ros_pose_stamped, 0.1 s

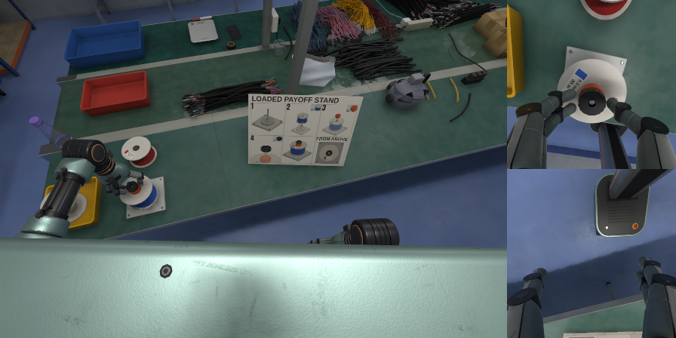R 197 -249 143, 0 0 -100, 0 100 0, 126, tips 0 -75 146, 12 74 147, -12 74 147. L 397 448 126, 0 0 -100, 40 -92 0, 44, tips 0 31 146, 12 -30 147, -12 -30 147. Base. Camera 114 2 842, 45 1 -89, 2 -100 0
right_pose: {position: {x: 0.1974, y: -0.2493, z: 0.1429}, orientation: {x: 0.000, y: -1.000, z: 0.001, w: 0.000}}
right_gripper: {position: 0.1261}
right_thumb: {thumb_x: 0.0000, thumb_y: -0.0749, thumb_z: 0.1456}
right_index: {index_x: 0.0115, index_y: 0.0736, index_z: 0.1467}
right_middle: {middle_x: -0.0115, middle_y: 0.0736, middle_z: 0.1467}
left_pose: {position: {x: 0.3973, y: 0.4481, z: 0.1264}, orientation: {x: 0.979, y: 0.203, z: 0.000, w: 0.001}}
left_gripper: {position: 0.0436}
left_thumb: {thumb_x: 0.0000, thumb_y: 0.0308, thumb_z: 0.1457}
left_index: {index_x: 0.0115, index_y: -0.0300, index_z: 0.1468}
left_middle: {middle_x: -0.0115, middle_y: -0.0297, middle_z: 0.1466}
base: {forward: 0.0000, left: 0.0000, turn_left: 0.000}

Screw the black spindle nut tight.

right_pose: {position: {x: 0.1976, y: -0.2494, z: 0.1428}, orientation: {x: 0.000, y: -1.000, z: 0.001, w: 0.000}}
left_pose: {position: {x: 0.3975, y: 0.4484, z: 0.1262}, orientation: {x: 0.928, y: 0.372, z: 0.000, w: 0.001}}
left_gripper: {position: 0.0435}
left_thumb: {thumb_x: 0.0000, thumb_y: 0.0301, thumb_z: 0.1453}
left_index: {index_x: 0.0115, index_y: -0.0301, index_z: 0.1467}
left_middle: {middle_x: -0.0115, middle_y: -0.0295, middle_z: 0.1465}
base: {forward: 0.0000, left: 0.0001, turn_left: 0.000}
